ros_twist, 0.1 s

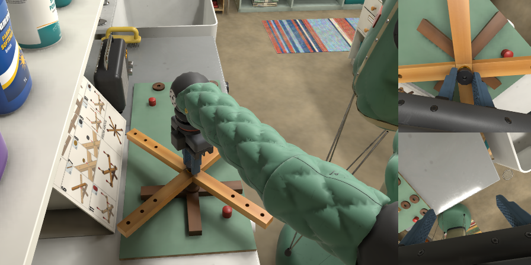R 733 -332 271, 0 0 -100, 0 -100 0, 110. L 562 405 116, 0 0 -100, -71 70 0, 28. Camera 399 1017 769, 17 -73 -66, -97 -24 1

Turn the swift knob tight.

right_twist: {linear: {x: -0.001, y: 0.003, z: 0.002}, angular: {x: 0.00, y: 0.00, z: 0.00}}
right_gripper: {position: 0.110}
left_twist: {linear: {x: 0.000, y: 0.000, z: 0.000}, angular: {x: 0.00, y: 0.00, z: 0.00}}
left_gripper: {position: 0.042}
